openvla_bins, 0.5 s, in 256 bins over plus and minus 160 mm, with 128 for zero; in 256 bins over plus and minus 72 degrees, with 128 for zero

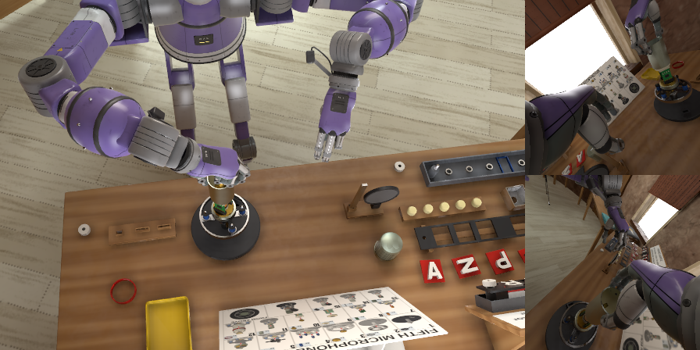R -87 7 973, -3 46 89, 99 -13 9, 47, tips 14 14 124, 24 76 125, 6 76 125, -10 43 56. L 138 -67 1059, -7 63 77, 18 -75 63, 46, tips 15 -16 124, 24 -77 125, 6 -77 125, -10 -40 66. Base. Camera 1147, 3 -46 -89

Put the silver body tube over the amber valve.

128 131 135 128 128 128 85 128 128 128 128 128 128 128 128 128 128 128 128 128 128 128 128 128 128 124 128 128 128 128 128 128 128 128 128 128 128 128 128 128 128
